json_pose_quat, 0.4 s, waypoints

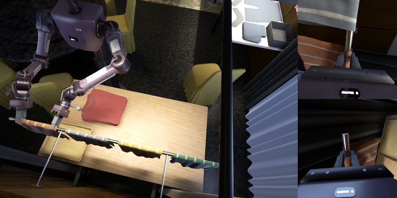R 746 -116 1300, 85 7 -53, -53 0 -85, 21. L 744 82 1300, 98 -7 -17, 17 0 98, 21. Base. Camera 929 626 2265, -45 -6 -89, -21 98 4
{"right": {"position": [0.746, -0.116, 1.300], "rotation": [0.366, -0.631, 0.605, -0.320], "gripper": 0.021}, "left": {"position": [0.744, 0.082, 1.300], "rotation": [0.474, 0.556, 0.527, 0.434], "gripper": 0.021}, "base": [0.000, 0.000, 0.000]}

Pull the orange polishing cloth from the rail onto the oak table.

{"right": {"position": [0.742, -0.114, 1.302], "rotation": [0.365, -0.631, 0.606, -0.318], "gripper": 0.019}, "left": {"position": [0.738, 0.083, 1.300], "rotation": [0.473, 0.558, 0.525, 0.435], "gripper": 0.019}, "base": [0.000, 0.001, 0.000]}
